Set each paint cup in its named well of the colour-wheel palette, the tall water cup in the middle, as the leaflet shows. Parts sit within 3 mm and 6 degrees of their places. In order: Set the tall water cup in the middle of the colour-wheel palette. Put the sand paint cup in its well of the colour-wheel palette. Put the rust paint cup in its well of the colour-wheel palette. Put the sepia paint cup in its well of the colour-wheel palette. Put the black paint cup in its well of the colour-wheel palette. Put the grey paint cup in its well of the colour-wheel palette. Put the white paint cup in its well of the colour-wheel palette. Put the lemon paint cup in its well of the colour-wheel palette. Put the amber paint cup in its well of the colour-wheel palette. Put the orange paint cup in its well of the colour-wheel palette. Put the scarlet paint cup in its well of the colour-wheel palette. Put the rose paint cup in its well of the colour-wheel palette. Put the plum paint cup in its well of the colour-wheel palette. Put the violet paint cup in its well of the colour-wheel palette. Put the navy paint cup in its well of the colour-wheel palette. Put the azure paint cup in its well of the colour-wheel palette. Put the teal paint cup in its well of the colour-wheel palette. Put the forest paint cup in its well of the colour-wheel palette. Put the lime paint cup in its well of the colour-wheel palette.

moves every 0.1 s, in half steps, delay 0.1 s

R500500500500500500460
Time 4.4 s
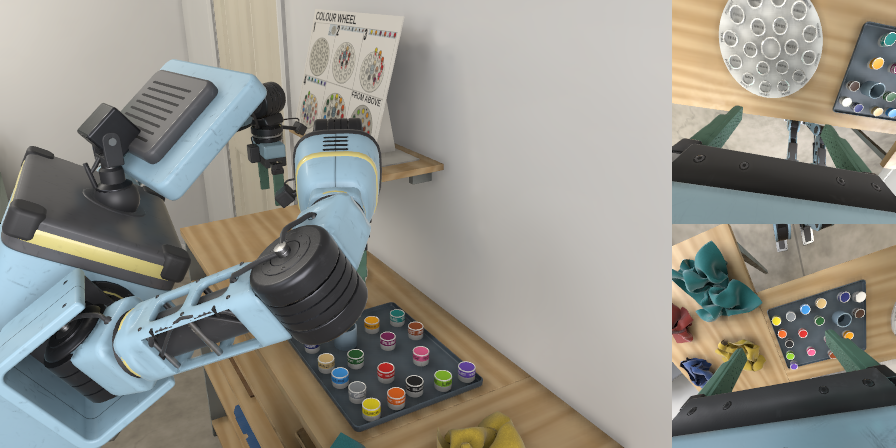C523 R500608465499600499463500593110e492570390 L460612573500600499538500407110e394575606

R501500499500506500460 L497500500
R501502499501516499460 L493500501
R504504499501530499469 L489500502
R506506497500542500500 L484500504
R507506496500554503500 L479500504
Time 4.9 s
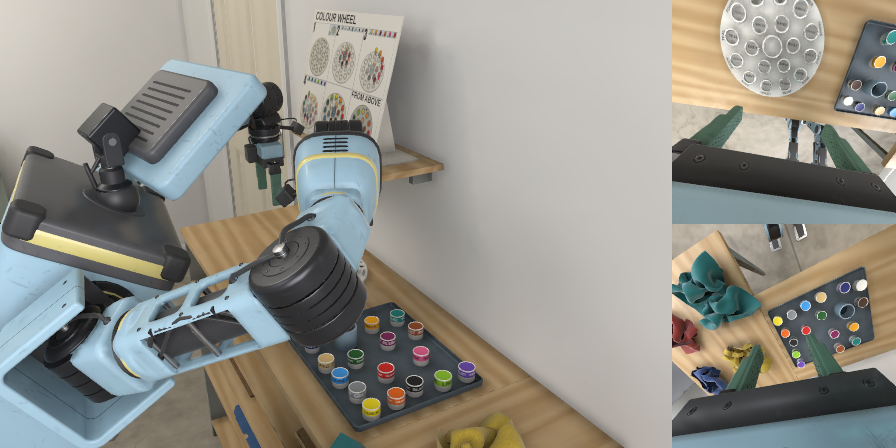C523 R500609465500600500479500598058e492570389 L458612574500600499538500407110e392576607

R509508495501564504500e493492493 L476500504
R507510493503572506500e492492488 L474500505
R507510493501576507500e493496487 L470498506
R509510495504578507500e493498487 L470498506
R510510496507578510500e499512482 L470500506
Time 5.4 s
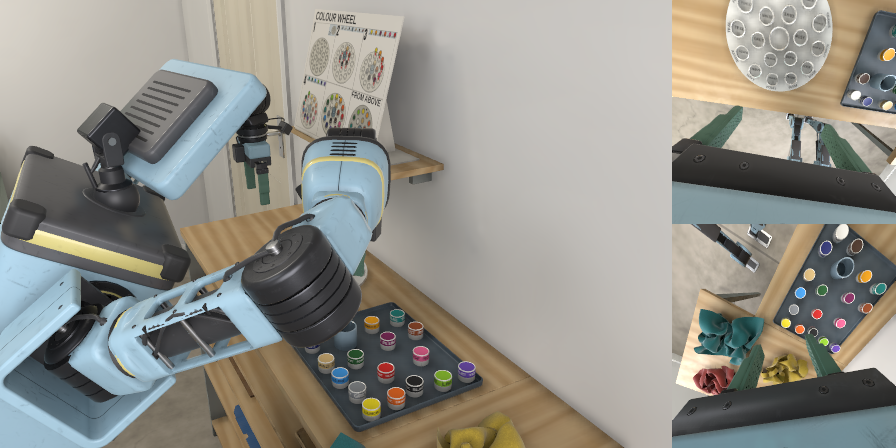C523 R503612463496600502543500590058e490569387 L451612575500600499538499407110e386577609

R510508496510578510500e502524476 L470500503
R510510496511578509500e498522472 L472500505
R510510499514578509500e498528469 L470500506e480520508
R513508499518578508500 L470500506e479522509
R514510498520578506500 L470502506
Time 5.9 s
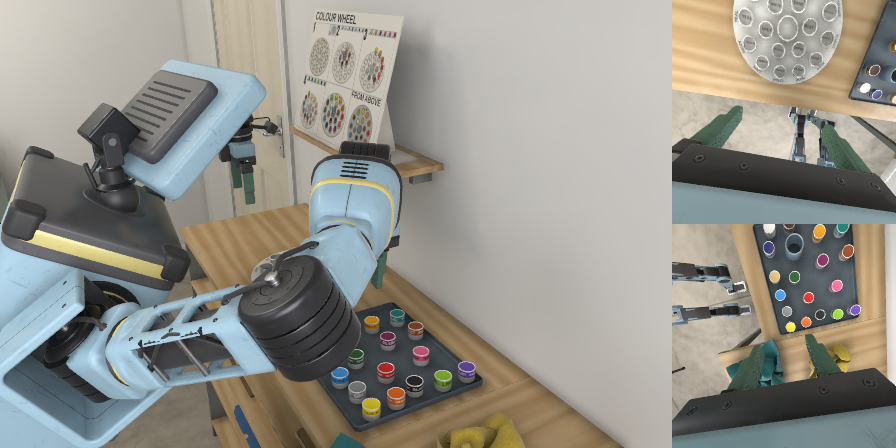C523 R506614462494598517593500536058e490574380 L443612576500600499537499407110e380581611

R514508498521578502500e487528457 L470500506
R516508499523578498500e487532457 L470498506
R519508496524578496500e481520460 L472498505
R519506496524576494500e483518464 L472500505
R519506496524572488500e487520471 L472502505
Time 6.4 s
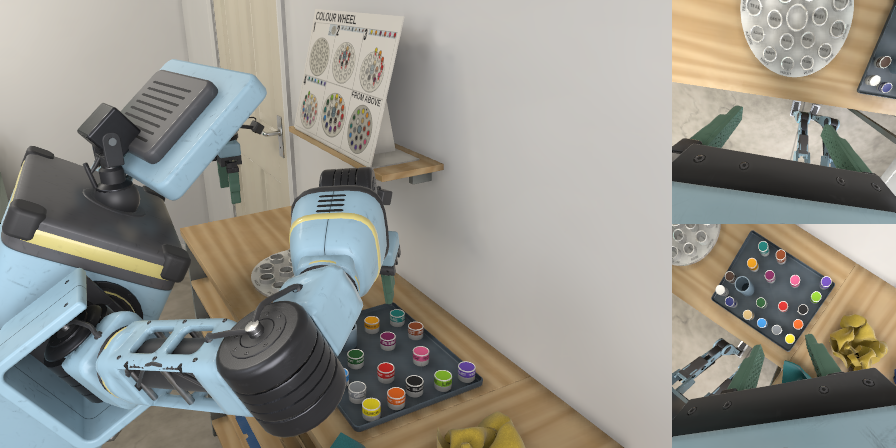C523 R510617462515592536592500462058e486581369 L435612578500600499538499407110e373585612

R517506495520564486500 L476500504e484518504
R516504493517558486500 L479500504e487518504
R514502495513546488500 L484500504e487514504
R510500496510532490500 L489500502
R506502497504518493500 L493500501
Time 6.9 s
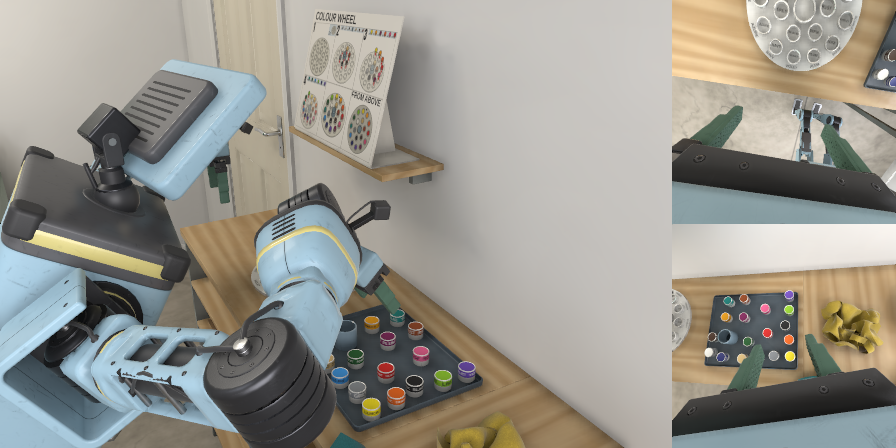C523 R514618460545582534560500420058e483583364 L429612579500600499538499407110e368589613

hold
R500500500500502500500
R500500500
hold
B500501500
B499504501
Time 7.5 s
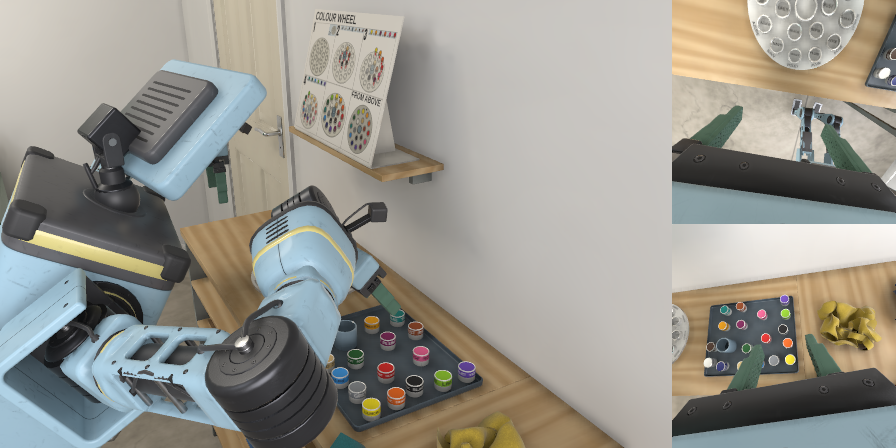C523 R515618460549581533555500417058e484583365 L428612579500600499538500407110e367589613

B499508501
B498512501
B497516502
B496520503
B496524503
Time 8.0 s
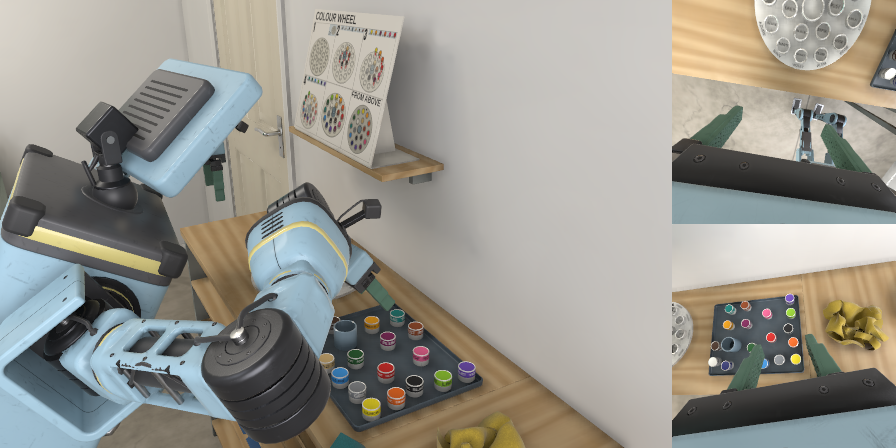C523 R512618465549581533556500417058e481583370 L425612584500600500538500407110e364589617

B496526504
B495529504
B495531504
B495533504
B494535505
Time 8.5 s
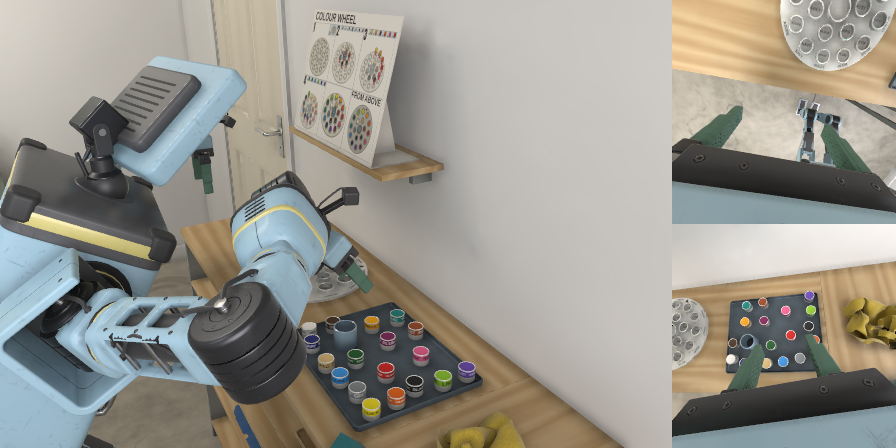C523 R504618480548581534557500418058e475583384 L415612597500600500539500408110e354589630

B493537505
B493537505
B494537505
B494537505
B494537505
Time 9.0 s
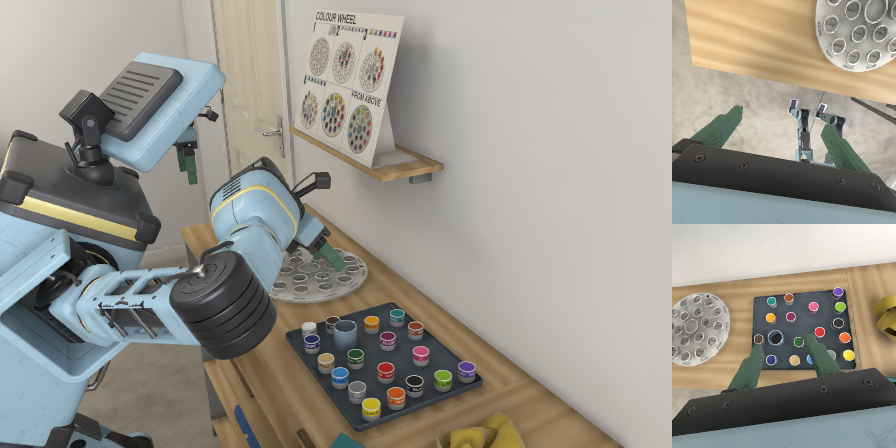C523 R493618500548581534559500419058e465583404 L402612615500600499541500409110e340589647

B494536505
B494535505
B494533505
B495530504
B495527503
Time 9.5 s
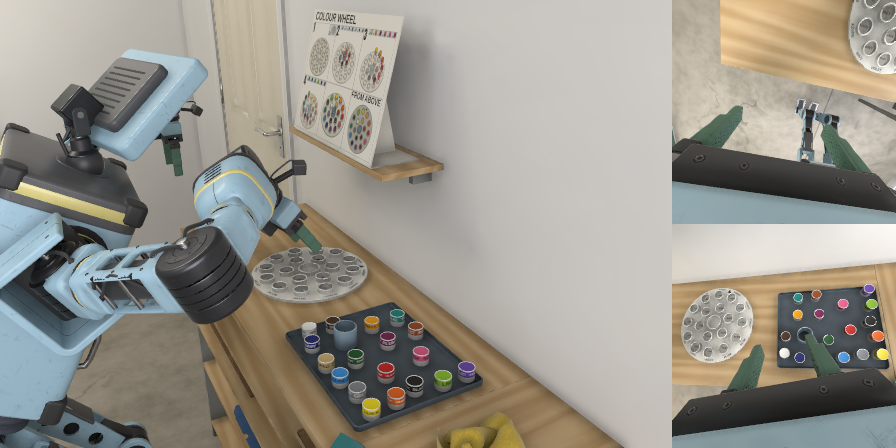C523 R482618519547581535560500420058e456583422 L388612633500600499543499410110e326589663

B496524503
B497522503
B497518503
B497514502
B498510501
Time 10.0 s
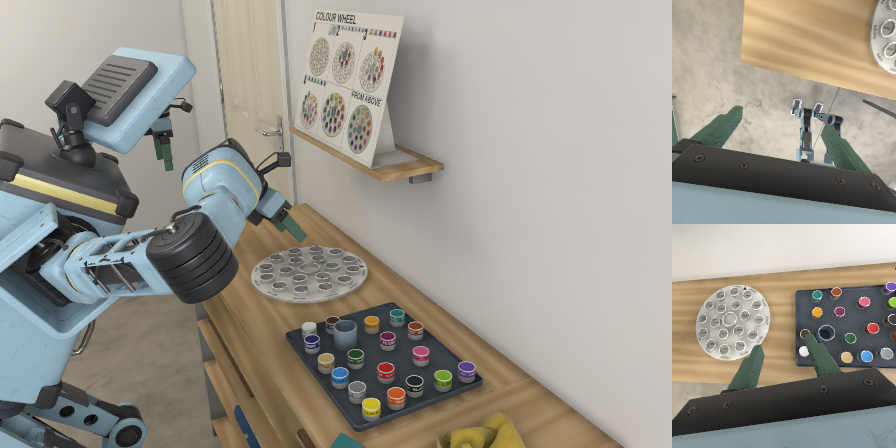C523 R474618532547581536561500421058e450583434 L380612644500600499544499410110e317589673

B499507501
hold
hold
hold
hold
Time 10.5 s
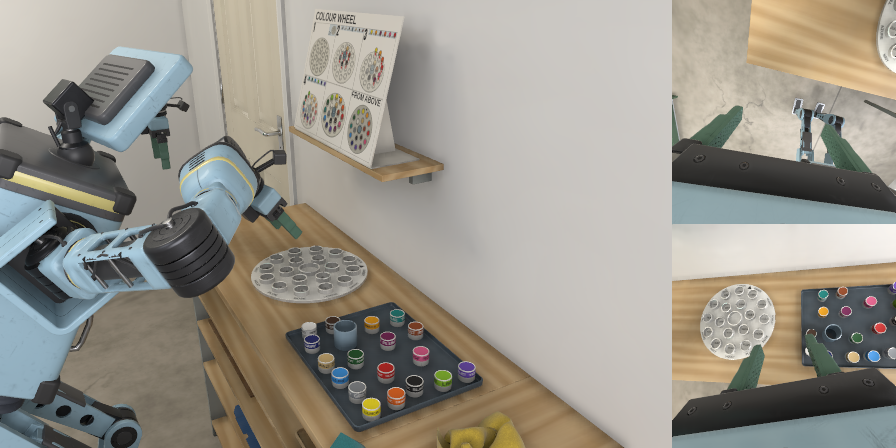C523 R472618535547581536561500421058e448583437 L377612647500600499544499410110e314589676

hold
hold
R513518490500502500500
R529540481500504500500
R543556473500508500500
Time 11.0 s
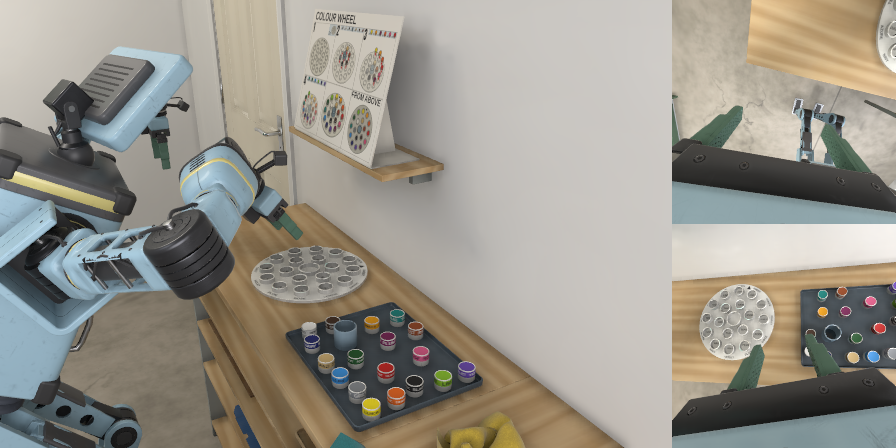C523 R474619534547581536561500421058e448584437 L377612647500600499544500410110e314589676

R549566468500512500500
R551570466500516500500
R551570466500516500500e495524486
R551570466500516500500
R551568466500516500500
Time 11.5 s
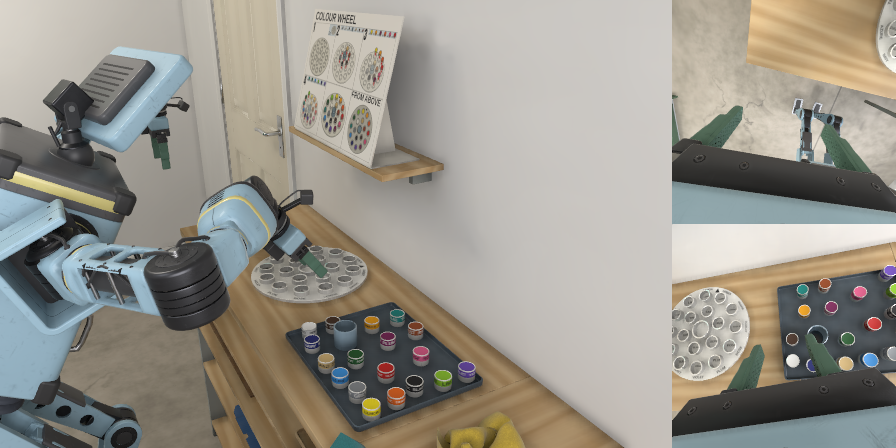C523 R487637525550581530551500414058e447593432 L377612647500600499544500410110e314589676

R551572466500516500500
R549570468499514499500
R540560473499512499500
R527544480501508499500
R513522490501504499500
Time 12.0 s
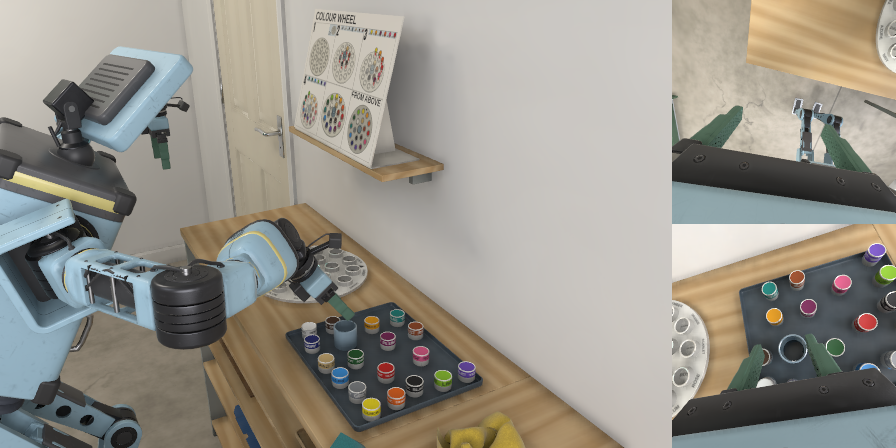C523 R500656517554581522539500408058e447600431 L377612647500600499544500410110e314589676

R503506497
hold
hold
R499520501
R499540501
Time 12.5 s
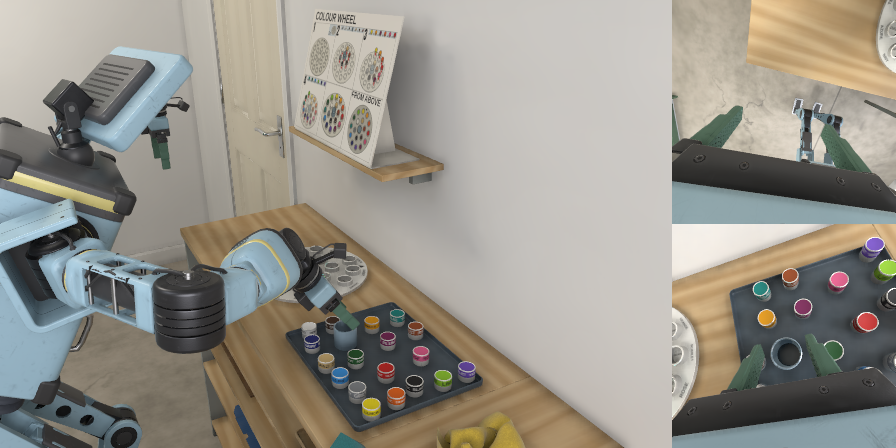C523 R502659515555581522537500407058e447601431 L377612647500600499544500410110e314589676

R499542501e505506506
R500534500
R500518500500500500500
hold
hold
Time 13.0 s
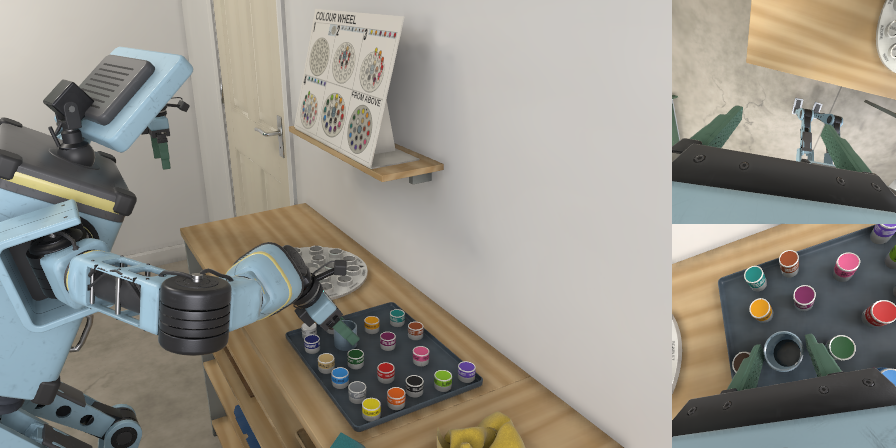C523 R501668516555581522537500407058e448603432 L377612647500600499544500410110e314589676

R500500500500500500460
R500500500500500500460
R500500500500500500460
R500500500500500500490
R500494500500500500490
R499472501500500500490
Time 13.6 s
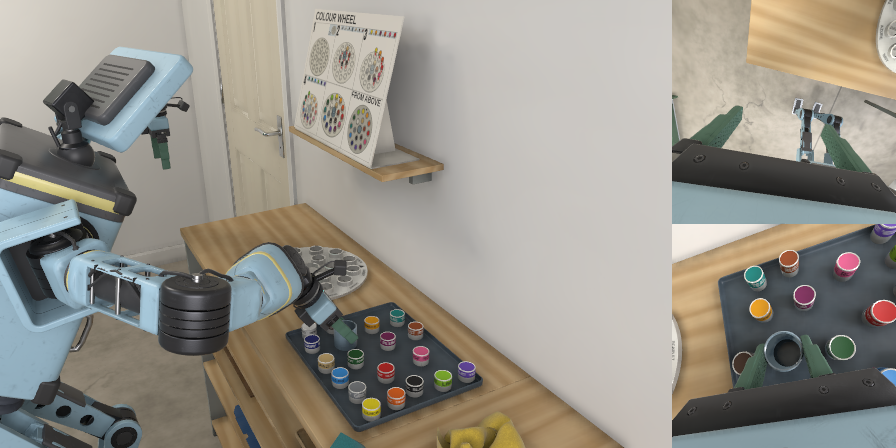C523 R501668516555581522537500407046e448603432 L377612647500600499544500410110e314589676

R497448508
R490442536
R484450570500502500500e537472553
R477470593e544474576
R474486601500502500500e545478589
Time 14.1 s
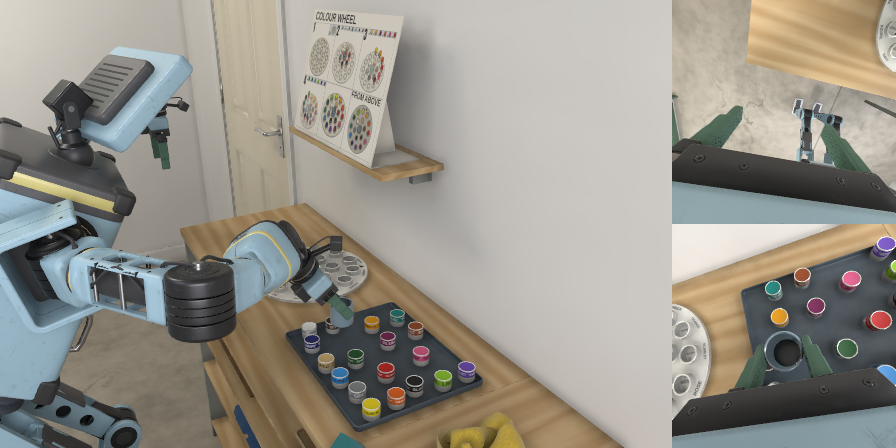C523 R499656524555581522537500407046e452599437 L377612647500600500544500410110e314589676

R473496602e542486597
R474498601500502500500e537492603
R473502602e529494604
R473500602e521494604
R472502601500502500500e515496607
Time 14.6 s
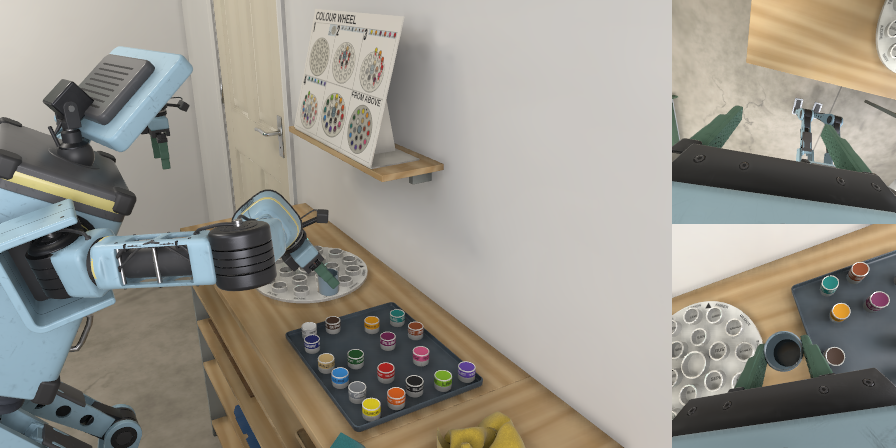C523 R492655552555581520535500406046e462595464 L377612647500600500544500410110e314589676

R472502601e505498608
R473500602
R474502604501502499500
R474508601
R475512595
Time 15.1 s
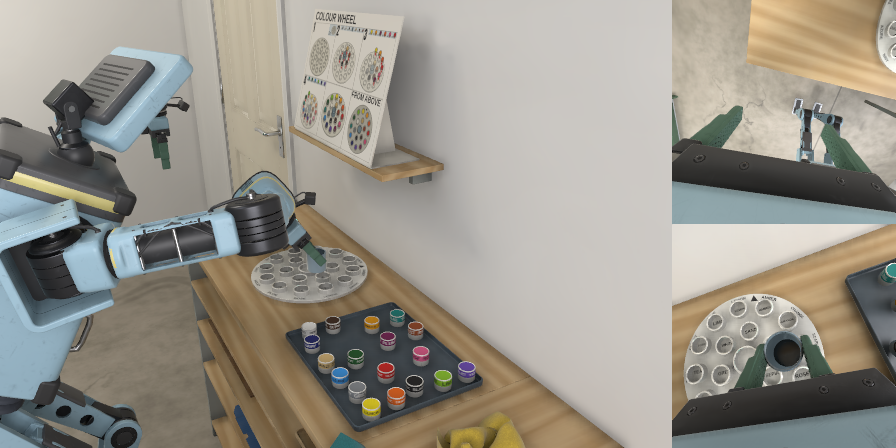C523 R484656580555581519533500406046e463596494 L377612647500600500544500410110e314589676

R479520574e479512580
R486526549500500500500
R495516524
R498506507
hold
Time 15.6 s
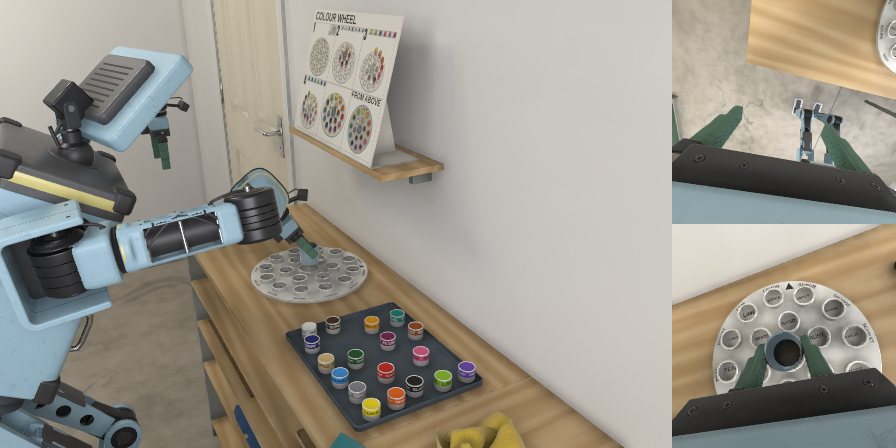C523 R479661598556581519532500405046e459599512 L377612647500600499544500410110e314589676

hold
R497510497500496500500
R496518496500488500500
R497518497500476500500
R500514500500468500500
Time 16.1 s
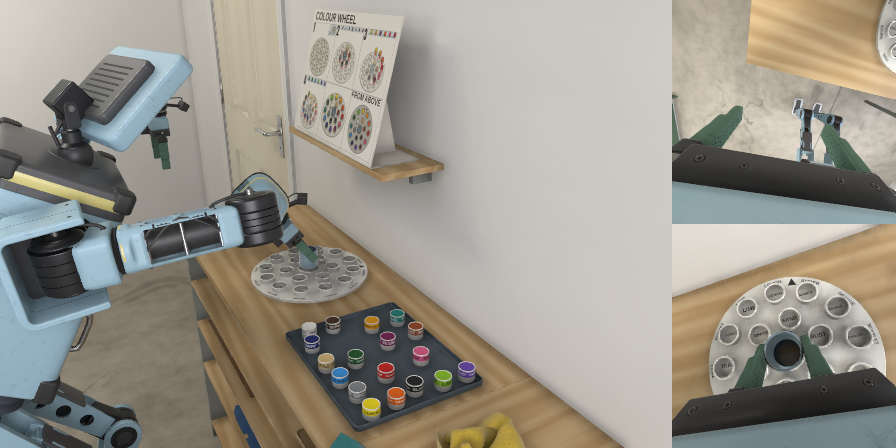C523 R478663597554581523539500408046e460600511 L377612647500600499544500410110e314589676

R500518500500464500500
R499520501500466500500
R499514501500480500500
R500504500
hold
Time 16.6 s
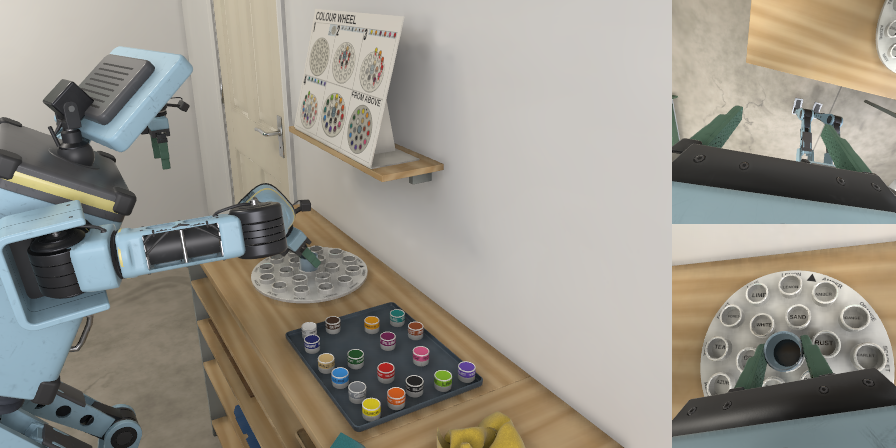C523 R478667598547581536561500421046e462603503 L377612647500600499544500410110e314589676

R500500500500500500500
R500502500500500500512
hold
R500500500
hold
R500494500
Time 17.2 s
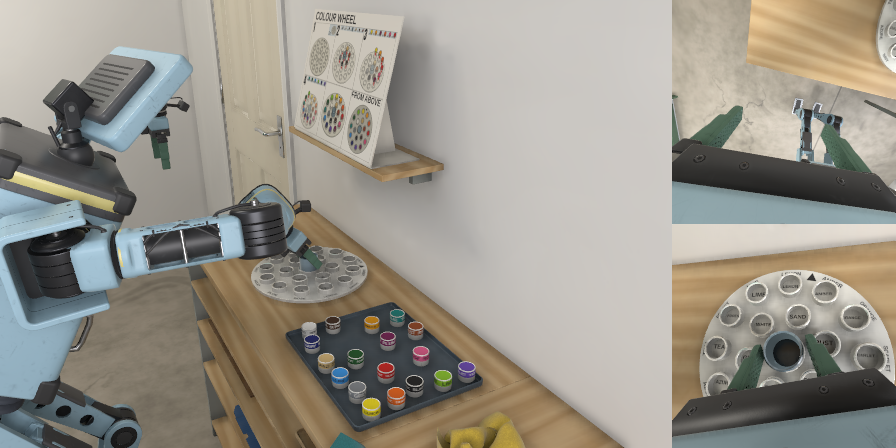C523 R478667598547581536561500421058e462603503 L377612647500600499544500410110e314589676

R500472500
R500446497500502500500e499464496
R502430487500504500500
R504428469500506500484
R509456437500508500500
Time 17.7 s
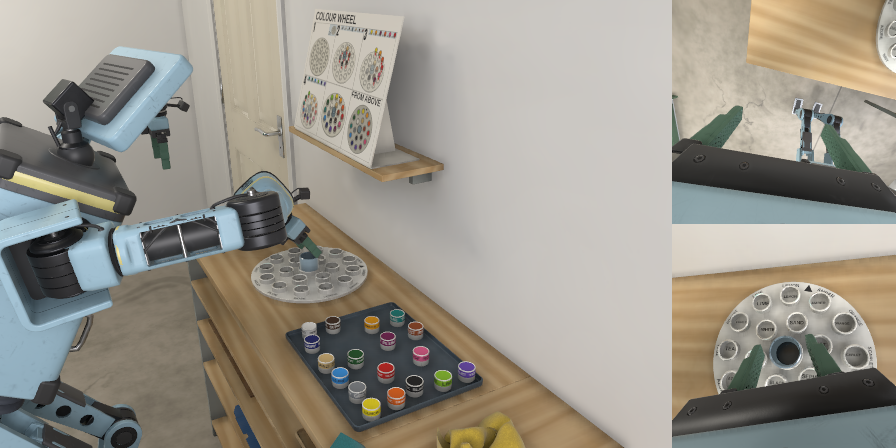C523 R478657597547581535560500420058e462597501 L377612647500600499544500410110e314589676

R511490407499508501500
R515506393499508501500e510496403
R515508393500508500500e502496400
R513508394500506500500e494498404
R513510394500506500500e490506399
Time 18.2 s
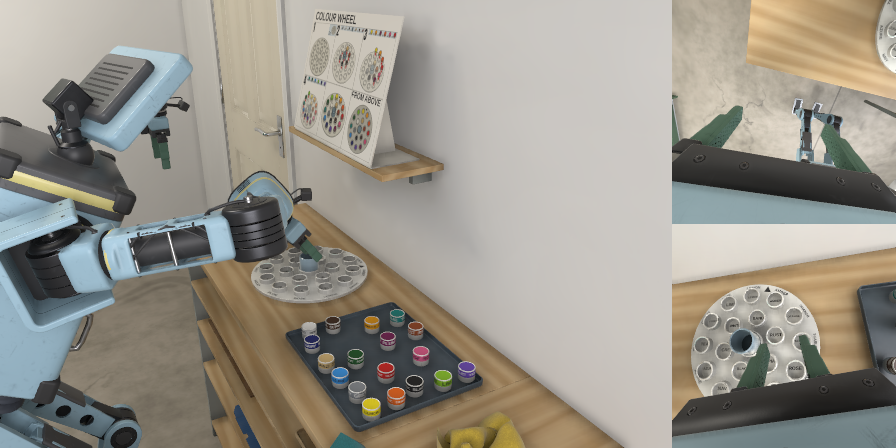C523 R482652572550581532554500416042e464593479 L377612647500600499544500410110e314589676

R513510394500508500500e483512400
R513508394500508500500e476510402
R513510394499508501500e468508401
R513508394499508501500
R512510393499508501500
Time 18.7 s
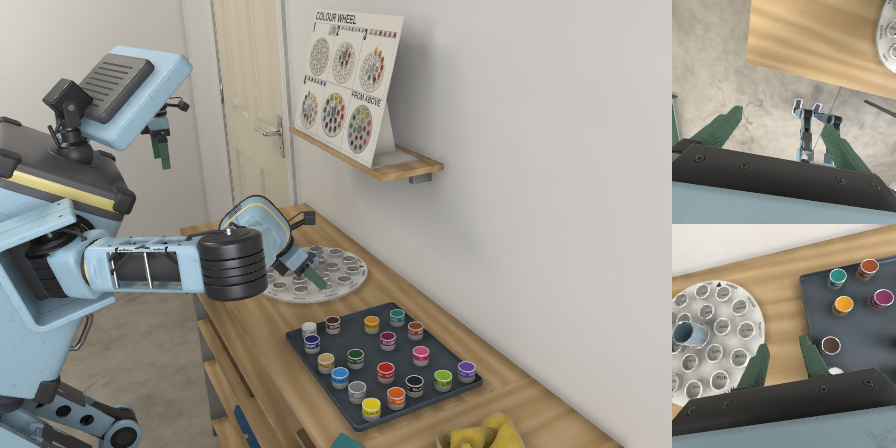C523 R486654543552581529548500412042e458595451 L377612647500600499544500410110e314589676

R515506393500508500500
R515510393500508500500e438520410
R513510394500508500500e433518417
R512514396500508500500
R511522401499506501500
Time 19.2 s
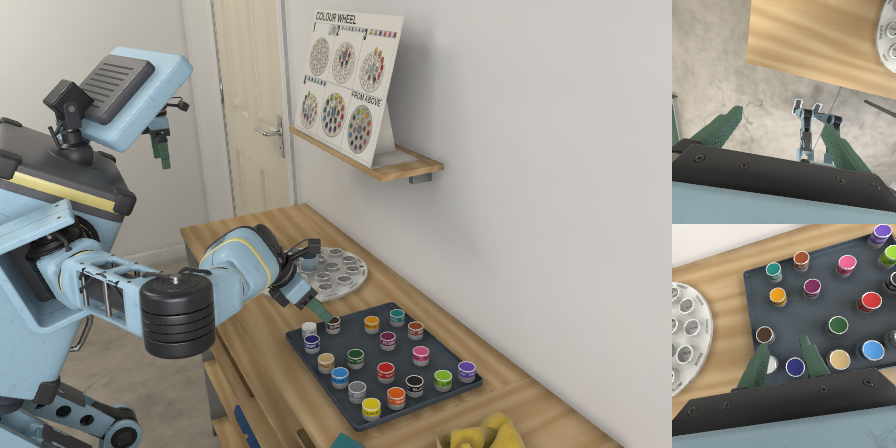C523 R489657513553581525541501409042e442601425 L377612647500600499544499410110e314589676

R511530421497506500500
R507532449
R505522476500502500500
R502508493
hold
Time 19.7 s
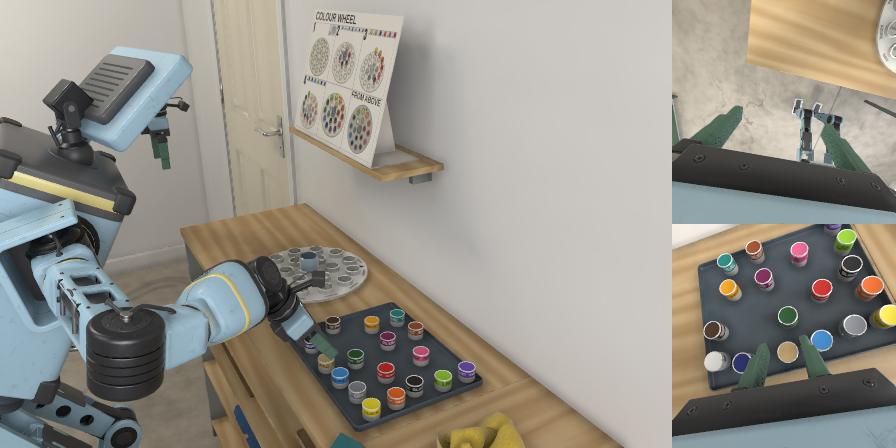C523 R492663495554581522538500407042e430606414 L377612647500600499544500410110e314589676

hold
R500514500
R500528500
R499530499
R499524499
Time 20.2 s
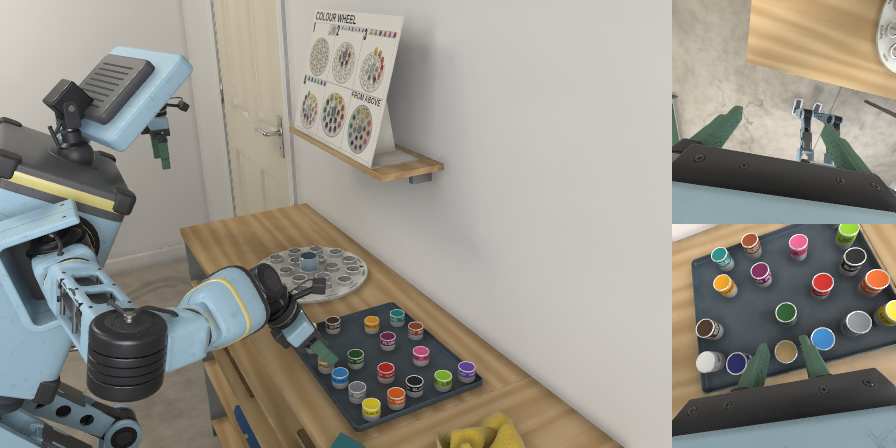C523 R491667495554581522537500407042e430607414 L377612647500600499544500410110e314589676

R500512500
hold
hold
R500500500500500500460
R500500500500500500460
R500500500500500500461
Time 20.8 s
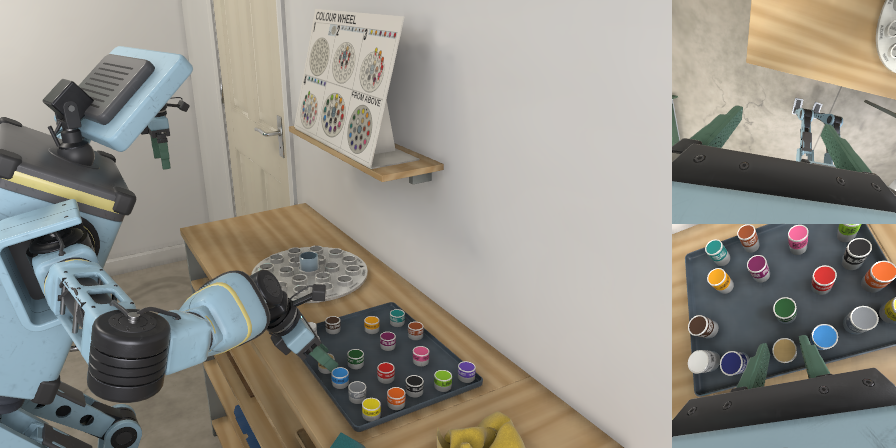C523 R491670495554581522537500407039e430607414 L377612647500600499544500410110e314589676

hold
R501496501
R500472506
R501450518
R501448551500498500500
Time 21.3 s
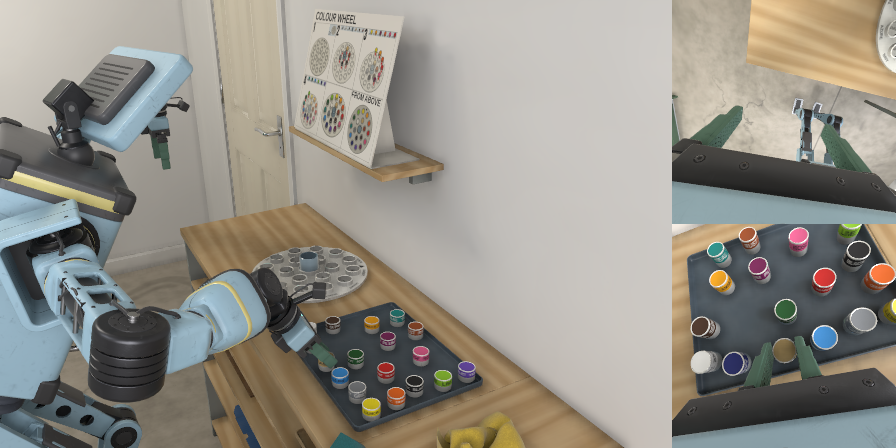C523 R491667496554581522537500407031e430607414 L377612647500600499544500410110e314589676

R502456586e568470557
R503474605500496500500e581466577
R504488612e579470590
R502498610500496500500e572480597
R502498610e564484600
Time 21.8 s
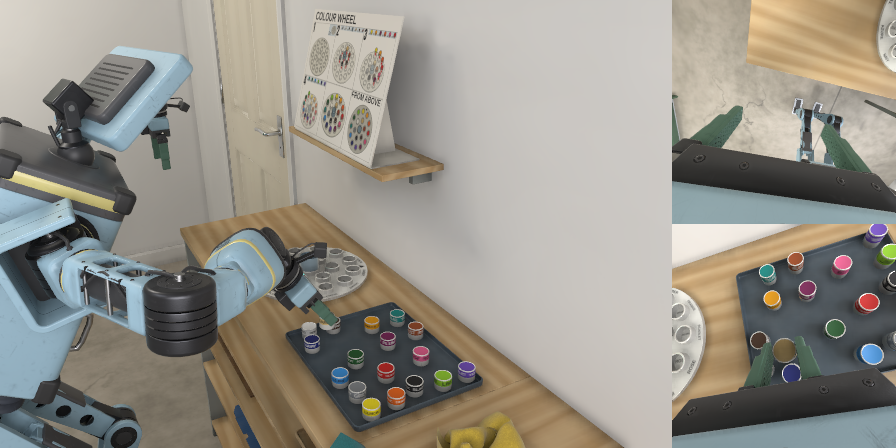C523 R492658518554581523539500408031e447600431 L377613647500600499544500410110e314589676

R501500609501496499500e554488601
R502498610501496499500e546488605
R502498610500496500500
R502498610500496500500
R501500612500496500500
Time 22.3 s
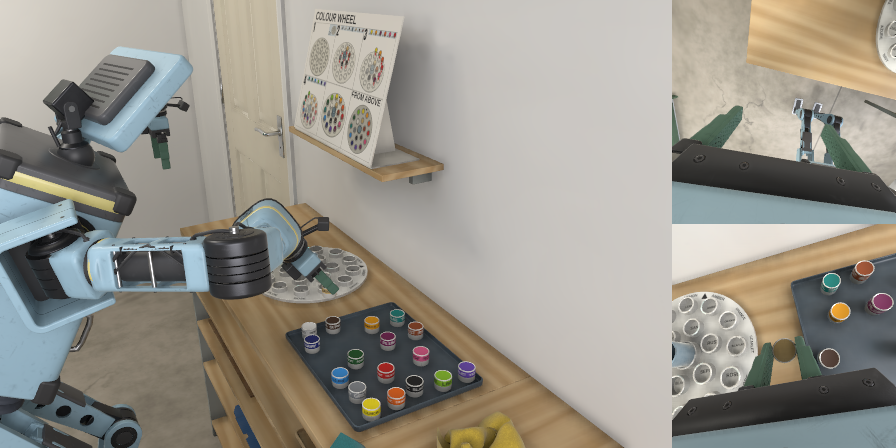C523 R492658549553581525543500410031e461596459 L377612647500600500544500410110e314589676

R502500610501496499500e512500604
R502500610501496499500e505500605
R502500610500496500500e497500605
R501502609500496500500
R503506605501496499500
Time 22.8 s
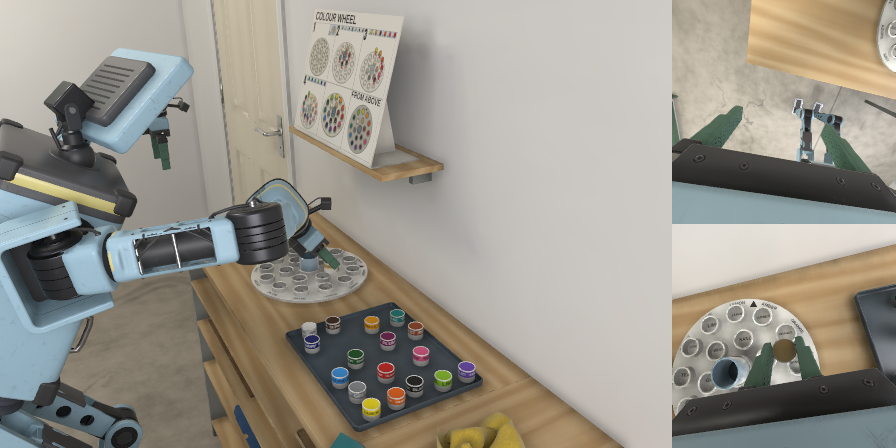C523 R493659580552581526546500411031e464597489 L377612647500600500544500410110e314589676

R502524581
R503526555501498499500
R502518526
R501506507
hold
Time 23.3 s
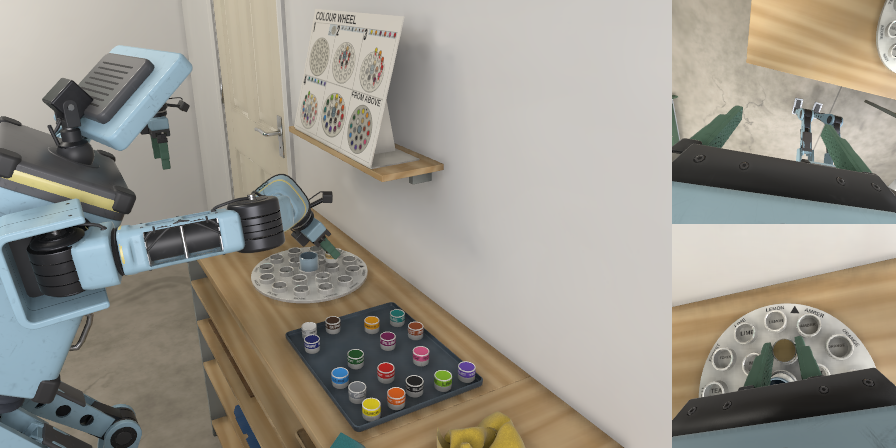C523 R493663600552581528548500412031e461602508 L377612647500600499544500410110e314589676

hold
R500512500
R499524499
R499528499
R500526500
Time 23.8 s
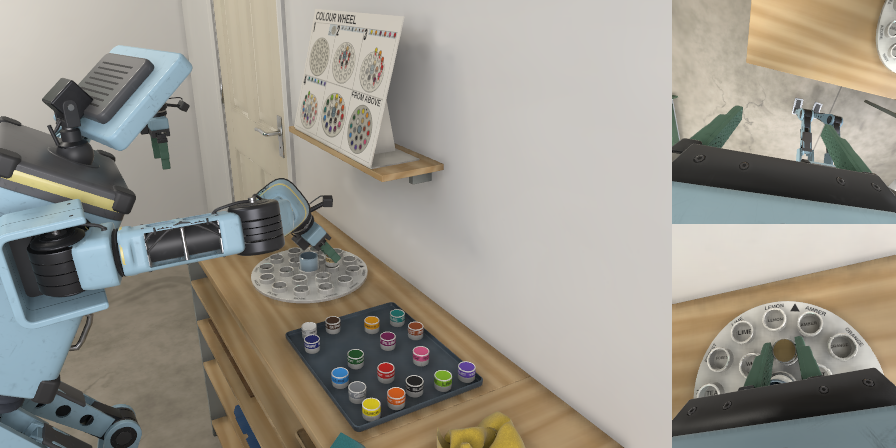C523 R493666600552581528548500412031e461603508 L377612647500600499544500410110e314589676

R500518500
R500506500
hold
hold
R500502500499500501511
hold
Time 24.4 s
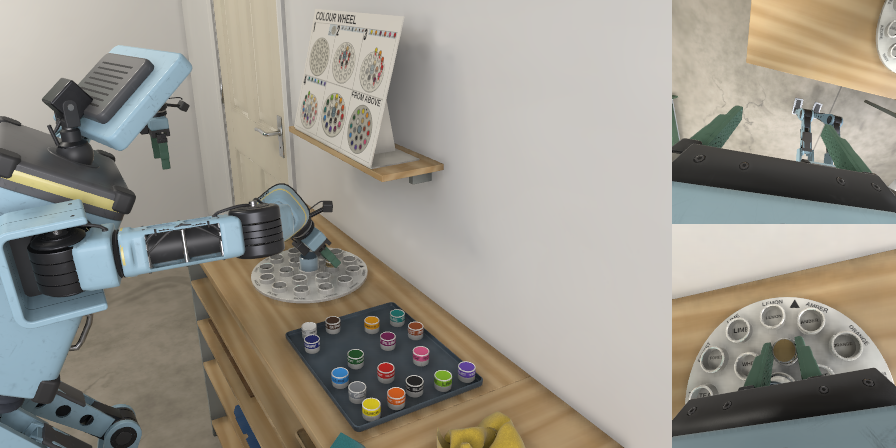C523 R493669600552581528548500412031e460606509 L377612647500600499544500410110e314589676

R500502500
hold
R500486500
R500460500
R510444485e506466480
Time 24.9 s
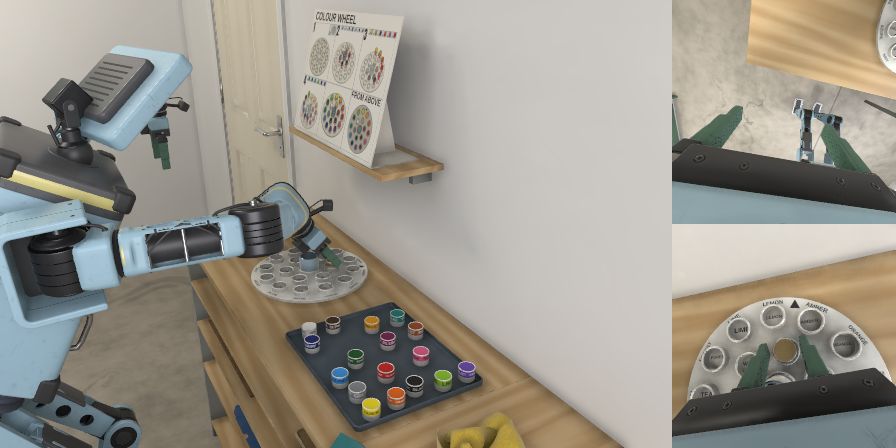C523 R493667600551581528548500412042e460605509 L377612647500600499544500410110e314589676

R525446457500502500500e511462454
R537460432500504500500e515472434
R545476419e515484425
R548494414500504500500e512496423
R551498414e508496424
